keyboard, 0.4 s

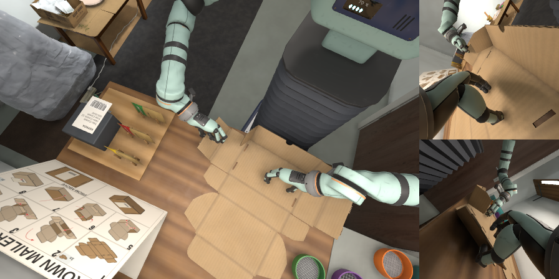R 3 623 219, 20 90 -38, 82 -37 -43, 22, tips 13 15 91, 14 63 92, 5 37 62. L 203 647 85, -13 97 -19, 87 2 -49, 51, tips 10 -7 104, 16 -71 105, 4 -71 105. Base. Camera 662, -2 94 34, 100 2 0

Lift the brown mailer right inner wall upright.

R> d12 r10 s9 i4 e2 j6 x7 thumb 0 2 0 index 0 -3 -1 middle 0 -1 -2 L> x1
